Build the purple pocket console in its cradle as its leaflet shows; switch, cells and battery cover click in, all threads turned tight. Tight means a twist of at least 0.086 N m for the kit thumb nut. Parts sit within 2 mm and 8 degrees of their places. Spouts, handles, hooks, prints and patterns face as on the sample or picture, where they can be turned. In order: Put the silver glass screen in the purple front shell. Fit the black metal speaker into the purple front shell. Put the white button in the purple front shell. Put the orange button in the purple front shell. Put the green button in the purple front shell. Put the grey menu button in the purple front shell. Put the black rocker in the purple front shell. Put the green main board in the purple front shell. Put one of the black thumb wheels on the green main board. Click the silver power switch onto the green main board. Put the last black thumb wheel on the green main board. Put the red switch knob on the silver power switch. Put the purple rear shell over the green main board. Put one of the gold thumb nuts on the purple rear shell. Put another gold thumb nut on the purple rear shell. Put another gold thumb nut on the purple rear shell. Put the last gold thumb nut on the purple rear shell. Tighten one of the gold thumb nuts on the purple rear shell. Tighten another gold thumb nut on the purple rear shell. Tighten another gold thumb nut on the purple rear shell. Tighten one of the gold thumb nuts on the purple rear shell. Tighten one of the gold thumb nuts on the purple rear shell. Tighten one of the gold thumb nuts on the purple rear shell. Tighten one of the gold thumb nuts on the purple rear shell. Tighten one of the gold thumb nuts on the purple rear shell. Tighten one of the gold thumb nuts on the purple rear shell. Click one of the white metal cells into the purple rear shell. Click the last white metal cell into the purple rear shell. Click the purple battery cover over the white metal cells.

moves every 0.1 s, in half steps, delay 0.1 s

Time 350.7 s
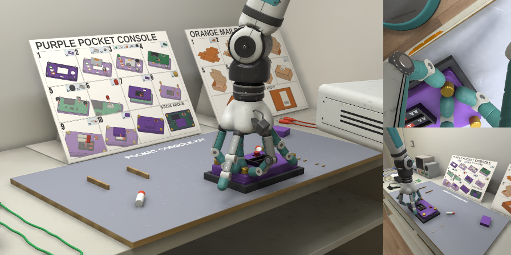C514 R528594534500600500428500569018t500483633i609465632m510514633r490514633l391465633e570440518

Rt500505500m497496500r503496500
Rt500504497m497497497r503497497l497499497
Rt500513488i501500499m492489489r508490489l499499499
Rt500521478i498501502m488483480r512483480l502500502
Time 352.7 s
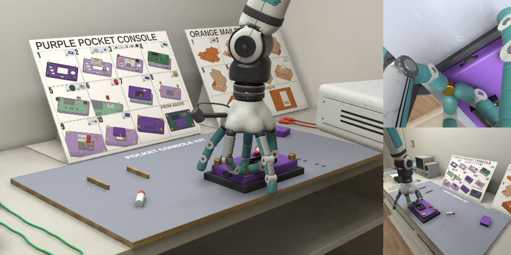C514 R528594533500600499576500565011t500488633i590471645m512509633r496513633l410471645e571440518

hold
Rm481484478r508478479
hold
Rt500513489m490491490r505488490
Rt500500501m500499500r501500500
Rt500499500m501500500r500501500
Rm501501500r500501500
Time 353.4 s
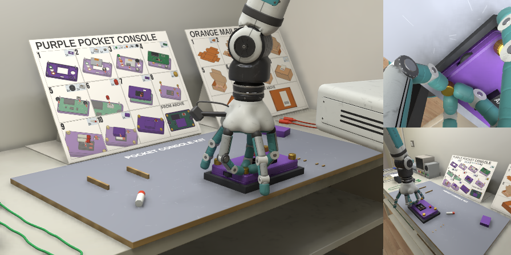C514 R528594534500600499581500558011t500488633i590471645m511509633r496513633l411471645e570440518

Rt500499499r499500500
Rt500499499m500501499r499500499
Rt500495499i501500499m502505499r496504499l498500499
Rt500493499i512496493m501507499r493504499l488496493
Rt500495500i517495489m500505500r494502500l482494489
Rt500499500i518494488r496500500l482494488
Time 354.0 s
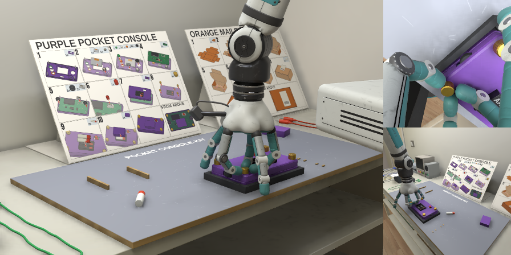C514 R528594534500600499581500558021t500482632i592470644m513513632r493517632l408470644e571440518

Ri512496491m499501500r499499500l488496491
Ri507498494m499500500l493498494
Ri503499497r500499500l495499496
Ri503499497l497499497
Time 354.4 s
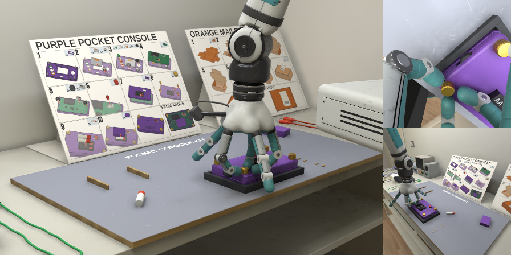C514 R528594534500600499581500558024t500481632i610464631m512516632r489517632l391464632e571440518

R502494499
R502486499
R503478501500492500500
R503468501500480500500
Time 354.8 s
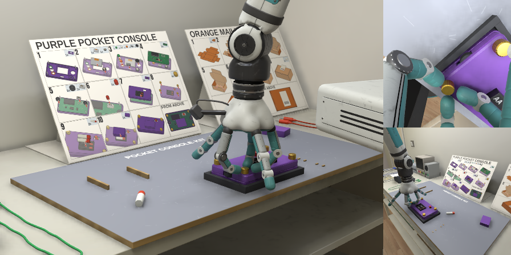C514 R528593534500600500581500558023t500481632i611464631m512516632r489516632l388463630e572439517

R503470501500456500500
R502484499500424500500
R502496499501404502500
R502498499501398502500
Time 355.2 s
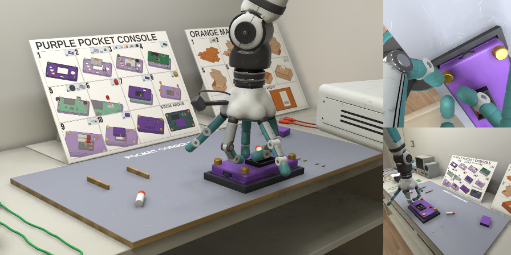C514 R528588534500600500557500582023t500481632i611464631m512516632r489516632l388463629e576437516

R503498501500398500500
R503500501500404500500
R503502501500420500500
R502510499500450500500
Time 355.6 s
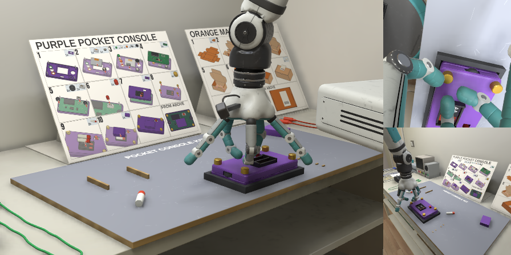C514 R528588534500600500495500600023t500481632i611464631m512516632r489516632l388463629e576437516

R502512499500476500500
R502508499500490500500
hold
hold
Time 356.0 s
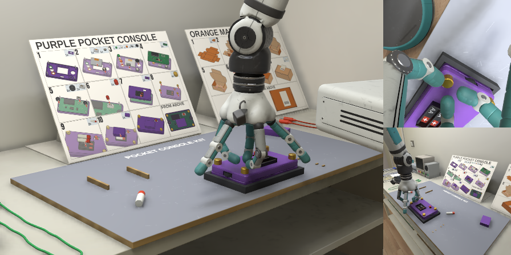C514 R528590534500600500462500593023t500481632i611464631m512516632r489516632l388463629e574438516

R503506501
R504516500
R503518501
R503514501
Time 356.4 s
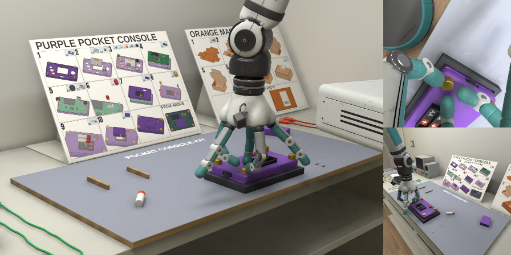C514 R528592534500600500462500592023t500481632i611464631m512516632r489516632l388463629e572439517

R503508501
hold
R502498499
hold
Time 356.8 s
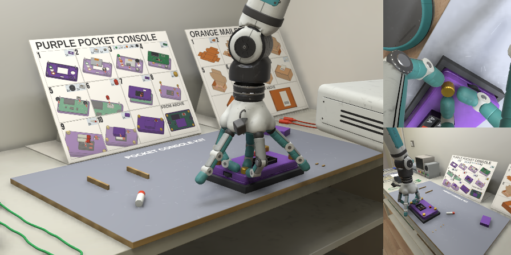C514 R528594534500600500462500592023t500481632i611464631m512516632r489516632l388463629e570440518

Rt500502500m499499500r500499500
Rt500505500m497497500r502496500
hold
Rt500505500m497497500r503496500
Rt500505500m497496500r503496500
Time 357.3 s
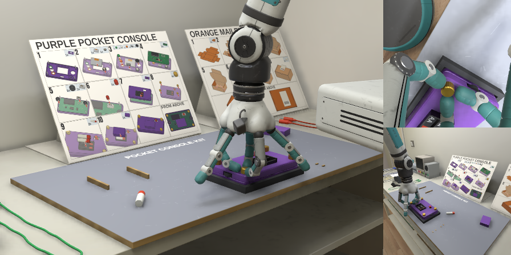C514 R528594534500600500462500592017t500485632i611464631m510514632r490513632l388463629e571440518

Rt500505500r503496500
Rt500504497i501500499m498497497r502497497l500500501
Rt500513487i499500501m492490489r508490489l504501504
Rt500521478i496501504m488483481r512484481l506502505
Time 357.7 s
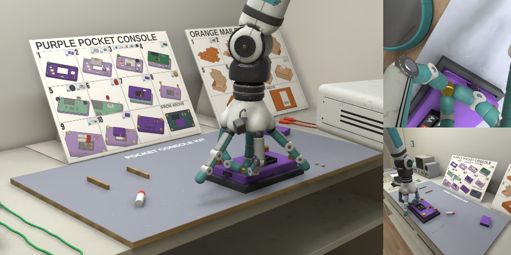C514 R528594534500600500462500592012t500487634i611464631m509512633r492511633l387463629e571440518

Rt500522477i494502505m486482480r513482480l507503507
Rt500523477i493502506m486481480l507502506
R503498501500502500500i494502505r514481480l505502504
R503498501500506500500i494502505l504501503
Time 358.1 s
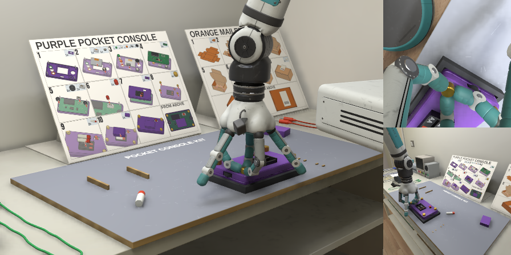C514 R528594534500600500462500592010t500489632i606466635m509512632r492511632l395466636e570440518

R503498501500512500500l503501502
R503498501500520500500
R500498500500546500500
R500498500500574500500m484482479l502501502
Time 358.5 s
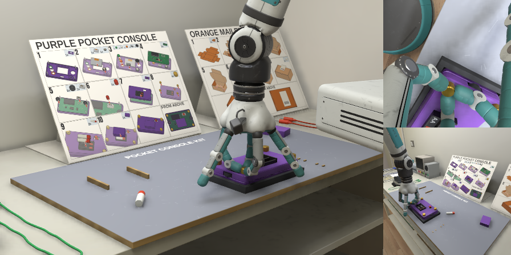C514 R528594534500600500470500595010t500488633i600467640m510511632r493511632l400467640e571440518

R500498500501586502500t500523476r511480479l503501502
R500500500501588502500
R498498501500588500500t500523475r508479479l500500499
R501498502500582500500
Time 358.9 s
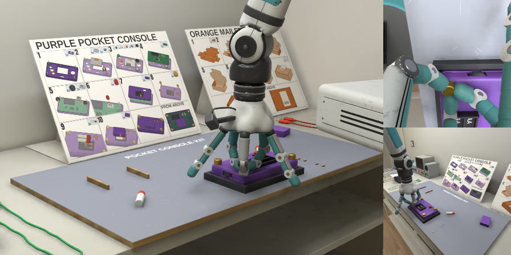C514 R528594534500600500528500596011t500488633i600467640m512509632r496513632l404469643e571440518

R501498502500552500500m480485478r506478479
hold
R499500503
Rt501523475m477486478r506479481
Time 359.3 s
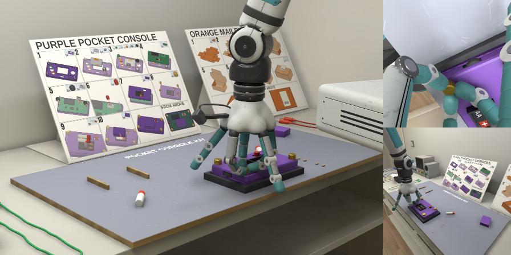C514 R529594533500600500562500578011t500488633i600467640m514508633r497512632l405469643e571440518

Rt501519482m483487483r507485487l496499497
Rt500507495m493496496r502494496l499500499
Rt500499500m500499500r501500500l499500500
Rm500501500r500501500
Rt500499500m501501500r499501500
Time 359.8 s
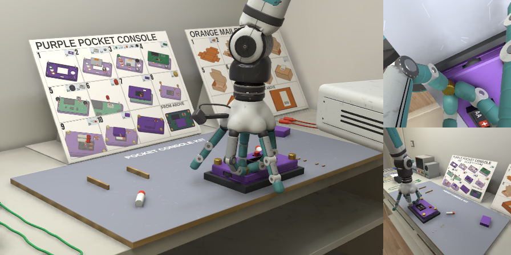C514 R528594534500600500562500578011t500488633i600467640m513508633r496512632l407470645e571440518

Rt500499500m501502500
Rt500496499i502499498m501504500r497502499l496499498
Rt500493499i506498496m501506500r495504499l492497495
Rt500493499i508498494m499505500r493504500l488496491
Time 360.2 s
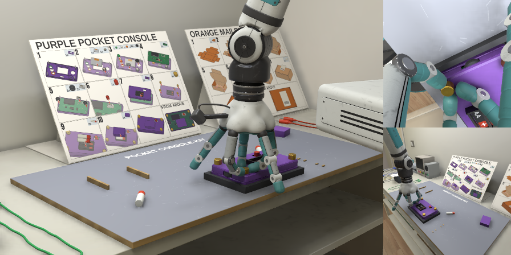C514 R528594534500600500562500578017t500484633i600467640m515511633r494514632l403469642e570440518

Rt500497500i509497492m498504500r495501501l492497494
Ri507498493m497502500l493498495
Rt500501500i506498495l494498494
Rt500501500
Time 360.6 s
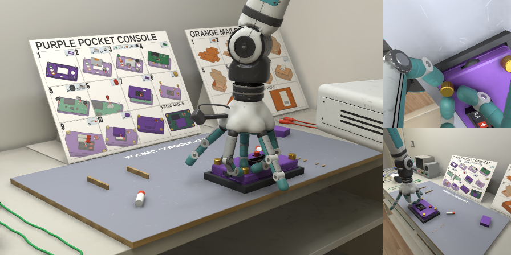C514 R528594534500600500562500578024t500480633i609465632m512515633r488516632l393465635e570440518

Rl494498494
R502496499l493498493
R502490499
R503484501l494498494
R497474507500490500500l496498496
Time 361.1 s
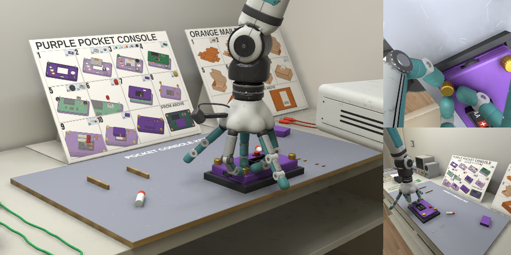C514 R528594534500600500562500578023t500480632i613463629m512515632r488516632l391465633e571440517

R488468515500476500500
R472476531500454500500l496499496
R460488546500434500500
R457496548500428500500
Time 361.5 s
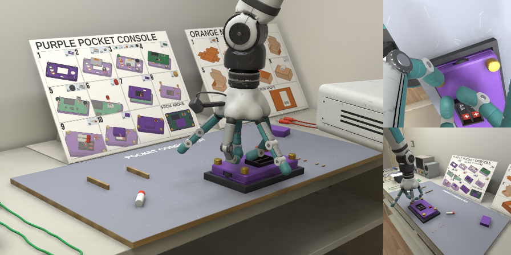C514 R525588537500600500546500589023t500480632i613463629m512515632r488516632l390464631e574438517

R459502544501432502500l498499498
R474508530501452502500
R489512516500474500500
R499508506500490500500l497499497
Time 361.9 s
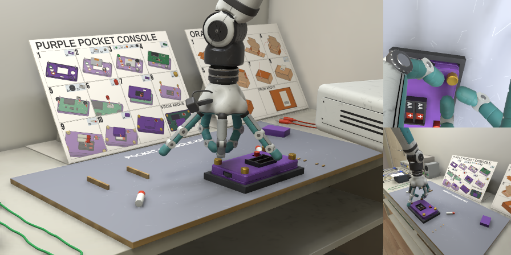C514 R516589547500600500501500600023t500480632i613463629m512515632r488516632l389464631e569442522

R501502502
hold
R502498499
R502500499
R502506499
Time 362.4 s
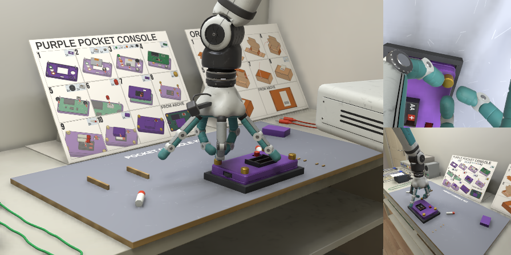C514 R516590547500600500497500600023t500480632i613463629m512515632r488516632l388464630e568443523

R502514499
R502516499
R502514499
hold
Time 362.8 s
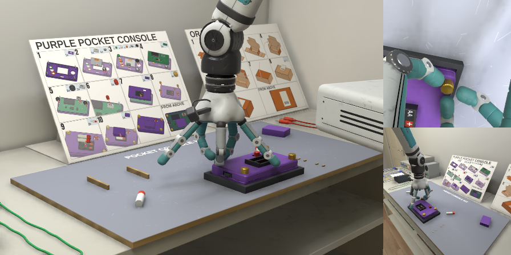C514 R515593547500600500497500600023t500480632i613463629m512515632r488516632l388464630e566445524

hold
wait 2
Rt500501500m499499500r501499500l499500499
Rt500505500m497496500r503496500
hold
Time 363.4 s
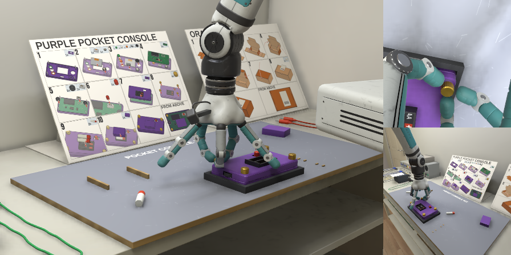C514 R516594547500600500497500600023t500481632i613463629m512515632r488516632l388464630e565445524

Rt500505500m497496500r503496500
Rt500505500m497496500r503496500l498499498
Rt500505500m499500500r503496500
Rt500504497m497496497r502497497
R502500499t500513488i497501503m492489489r508489489l501500501
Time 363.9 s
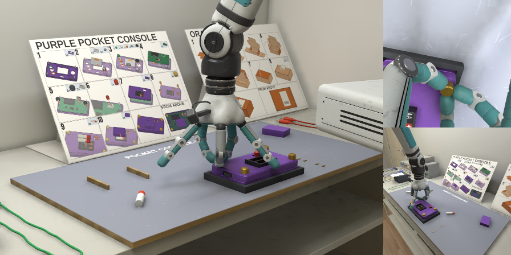C514 R516594547500600500497500600012t500487633i613463629m509511634r492512634l389464631e565445524

Rt500517483i494502505m489485484r510486484l505502504
Rt500516485i494502505m489486486r510487486l508503507
Rt500517485i494502505r511486486
Ri494502505l506502505
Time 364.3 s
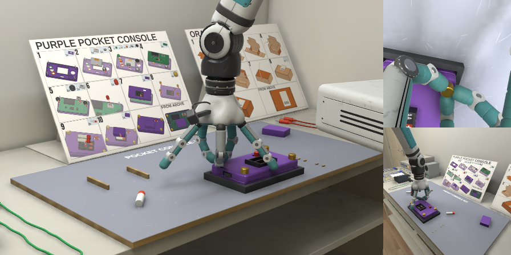C514 R515594547500600500497500600010t500488632i609465633m508511632r492511632l392465633e565445524

R503498501500504500500i494502505m489485486l505501504
R503498501500512500500i494502504l504501503
R503498501500522500500
R502498499500548500500i497501502
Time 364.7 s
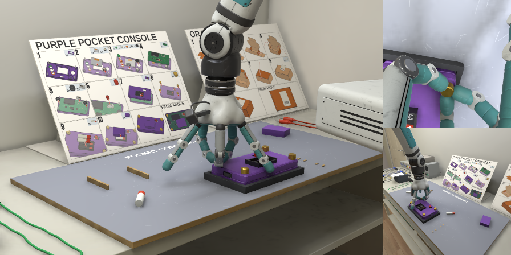C514 R515594547500600500501500600010t500488632i601467639m508511633r492511632l399467639e565445524

R502498499500574500500t500518484i495502503m488485485r512485485
R502498499500586500500t500520481i495502503m487483482r513484483
R503498501500588500500t500522478i496501502m486481480r514482480
R503498501500590500500t500522477i497501501m485481478r514481479
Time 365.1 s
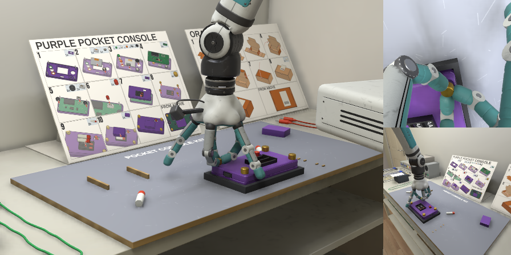C514 R515594547500600500547500588010t500488632i596469642m508511633r492511632l400467640e565445524

R502498499500590500500t500521478i497501502m486482479r514482480l501500501
R502498499500590500500t500519481i496501502m486483482r512484483
R503498501500590500500t500517485i496501502m488486486r510486486
R503498501500590500500t500518483i498500500m487485484r510485485
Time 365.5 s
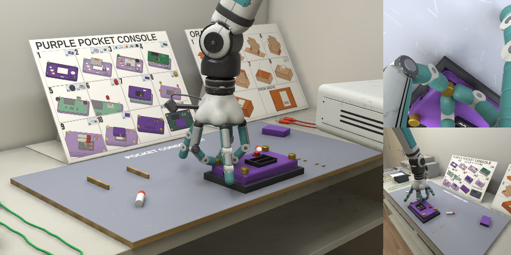C514 R515594547500600500592500540010t500488632i592470644m509511633r493511632l401468640e565445524

R501498502500584500500t500520481i499500500m485484482r511483483
R501498502500552500500t500522478i499500500m482483479r511481480
Rt500523476m481483477r510479478
R503498501501504502500m480484478
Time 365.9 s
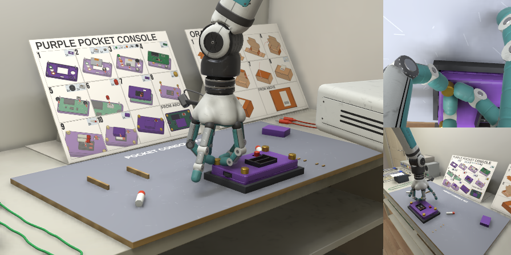C514 R515594547500600499599500486011t500488632i590471645m512508633r495513633l401468641e565445524

Rr509478479
hold
R503498501500498500500t500518483m486486484r508483485
Rt500507495m494495496r503493496
Rt500499500m500500501r501500500
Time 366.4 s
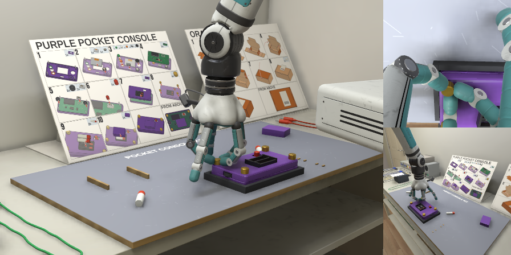C514 R515594547500600500599500484011t500488633i589471645m512508633r496513633l401468641e565445524

Rm500501500r500501500
Rt500499500m501501500r499501500
Rt500499499m501501499r499501499
Rt500497499m502503499r498502499
Rt500494499i508498496m502505499r495504499l495499497
Ri513496492m500505500r494502500l493498495
Rt500497500i513496492m499504500r496500500l491497493
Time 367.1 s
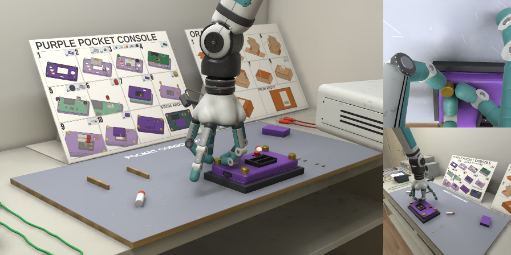C514 R515594548500600500599500484019t500483632i590470645m514511632r493516632l400467640e565445524

Ri513496491m498502501l494498495
R502498499i509497494r499499500
Ri507498495m499501500l495499496
Ri506498496l495498495
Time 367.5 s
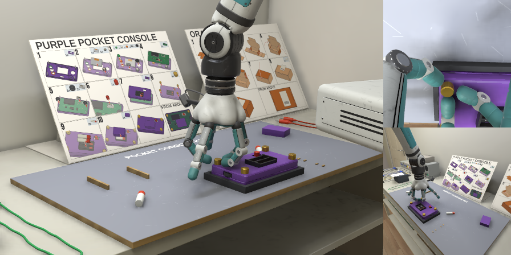C514 R515594548500600500599500484023t500480632i606466635m512515633r489516632l393465634e565445524

Ri505498496
R502492499
R502484499
R504474500500492500500l499500499
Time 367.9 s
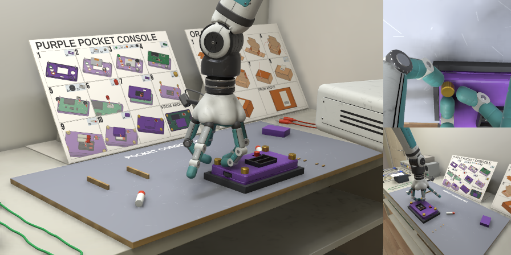C514 R515594548500600500599500484023t500480632i612463630m512516633r489516632l388463630e565445524

R504468500500480500500
R502474499500456500500
R502488499500432500500
R500496500500414500500
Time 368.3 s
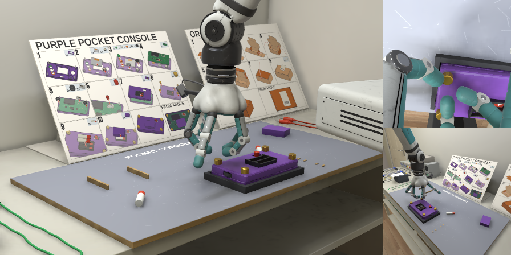C514 R516588547500600500600500502023t500480632i613463629m512516633r489516632l387463629e569442522

R502496499500406500500
R502498499501412502500
R504502500501428502500
R504508500500454500500
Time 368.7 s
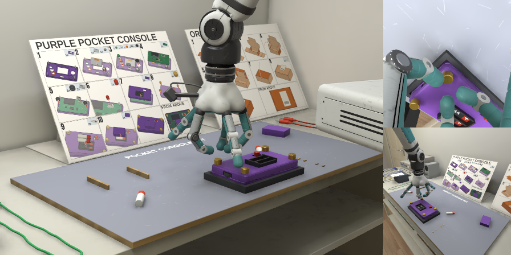C514 R515588547500600500578500562023t500480632i613463629m512516633r489516632l387463629e569442522

R502512499500476500500
R500508500500490500500
hold
hold
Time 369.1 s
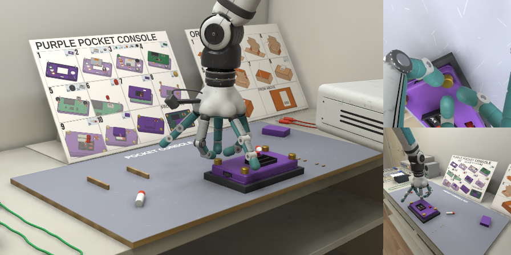C514 R515590547500600500561500579023t500480632i613463629m512516633r489516632l387463629e567443523

hold
R504506500
R504516500
R503518498
R502514499
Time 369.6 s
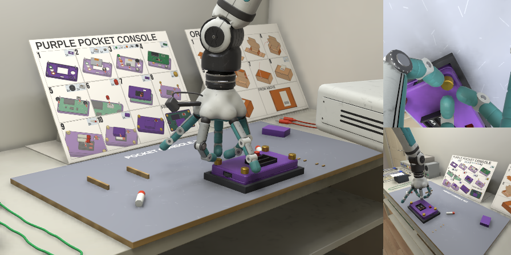C514 R516592547500600500561500579023t500480632i613463629m512516633r489516632l387463629e566444523

hold
hold
R503498498
hold
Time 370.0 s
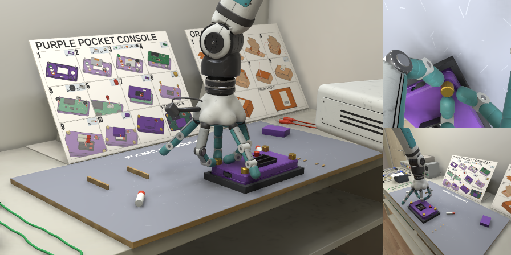C514 R516594547500600500561500579023t500480632i613463629m512516633r489516632l387463629e565445524

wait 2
Rt500503500m498497500r501497500
Rt500505500m497496500r502496500
hold
Rt500504500m497496500r503496500
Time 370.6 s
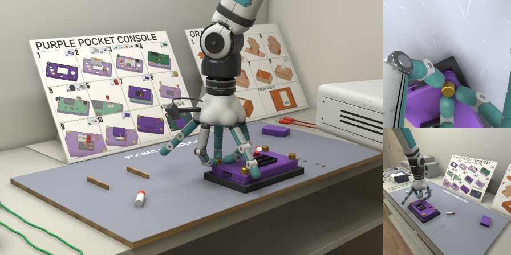C514 R516594547500600500561500579019t500483632i613463629m510514633r489514632l387463629e565445524

Rt500504500m500500499r503496500
Rt500502500
Rt500504497m497496497r503497497l501500501
Rt500512489i497501503m491488490r507490490l503501503
Rt500515487i493503506m490486489r508489488l506502505
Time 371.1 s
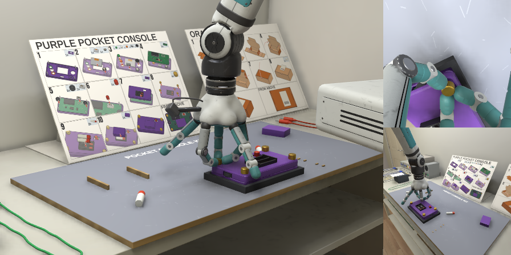C514 R516594547500600500561500579013t500486633i613463629m509513632r492511633l387463629e565445524

Rt500515487i493503506m491487488r508488488l506502505
Rt500516486i494502505m490486488r509488488l506502505
R501498502500504500500t500516485i494502505m490485487r509487487l506502505
R501498502500508500500t500517485i494502504l506502504
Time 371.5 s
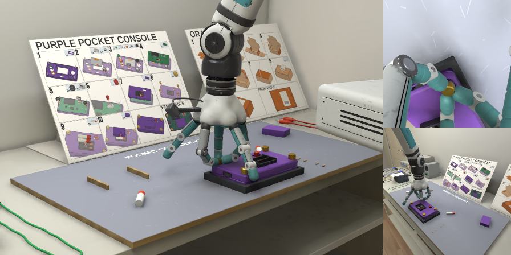C514 R516594547500600500561500579011t500487632i606466635m508512632r493510632l393465634e565445524

R500498500500514500500t500518483i494502504m489484485r510486485l506502504
R500498500500534500500t500520480m488483482r511484483l506502504
R501498502500562500500t500522478i494502503m486481480r512483481l506502504
R501498502500580500500i494502503r510482481l507502504
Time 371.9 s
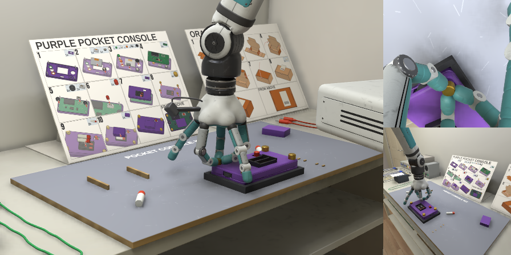C514 R516594547500600500572500570011t500487632i599468640m510511632r494511632l400467639e565445524

R499498503500586500500i494502503m484483480l507502504
R501498502500588500500i494502503l506502503
R501498502501590502500
R501498502501570502500
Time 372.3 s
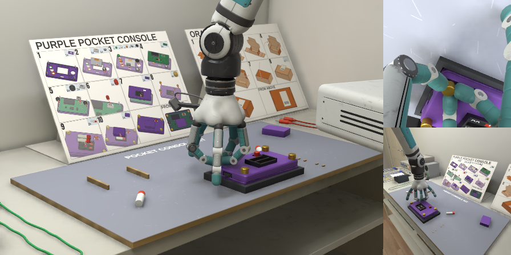C514 R516594547500600500597500524011t500488632i593470643m511509632r496512631l407470643e565445524

R502498503498536501500t500522477m481484480r507481482l502501501
hold
Rt501522476m479485479
hold
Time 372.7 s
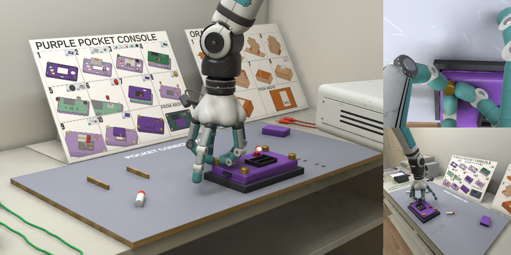C514 R515594547500600500599500485011t500487632i590471645m513509632r496511631l411471645e565445524

Rt500512489m489491491r504490492
Rt500500501m500499500r501500500
Rt500499500m500501500r500501500
Rt500499500r499501500
Rt500499499m501502500
